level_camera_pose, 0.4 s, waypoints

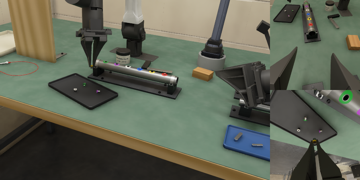R -114 306 725, 5 93 -38, 96 6 28, 8. L 253 280 649, -75 45 49, 62 19 76, 75. Camera 1189, 2 47 88, 100 -4 0
R472577431505593462596506528008 L563570412425545549562519576075

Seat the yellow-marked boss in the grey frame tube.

R502574434520591464581505558004
